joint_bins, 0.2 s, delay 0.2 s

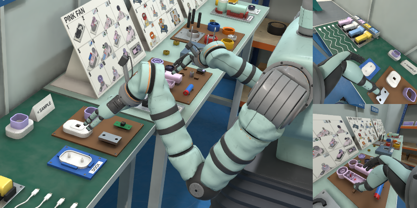R joints 3 26 -6 126 15 -100 139, 460 -340 98, 69 16 -71, 21 -98 -2, 51, tips 13 9 105, 18 73 106, 3 72 105. L joints 25 0 -1 127 45 -138 147, 486 177 175, 51 -56 -66, -35 -83 43, 81, tips 13 10 103, 18 -89 104, 3 -90 105. Torso joints 271. Base. Camera -34 1239 897, 29 -82 -50, -92 -38 10

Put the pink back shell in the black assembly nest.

132 123 127 121 121 124 133 171 128 128 128 128 128 128 128 128 128 128 128 128 128 128 128 128 255 128 128 128 128 128 128 128 128 128 128 128 128 128
